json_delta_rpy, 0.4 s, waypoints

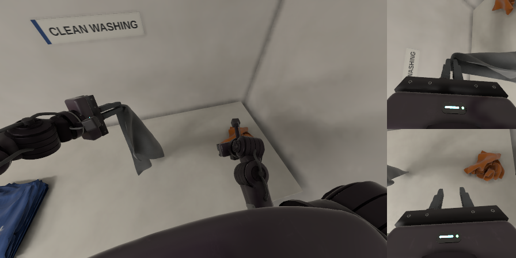R 413 -236 1090, 54 0 -84, 0 -100 0, 40. L 523 129 1315, 73 -57 -38, -47 -1 -88, 5. Base. Head -15 52. Camera 126 -18 1643, 59 -16 -79, -26 -97 0

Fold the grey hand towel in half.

{"right": {"rotation": {"roll": 0.1, "pitch": 0.1, "yaw": 0.0}}, "left": {"position": {"x": 0.0, "y": -0.1, "z": 0.2}, "rotation": {"roll": 0.0, "pitch": 0.0, "yaw": 0.1}, "grip": 0.07}, "base": {"forward": 0.2, "left": -0.3, "turn_left": 0.0}, "head": {"pan": 0.1, "tilt": 0.1}}
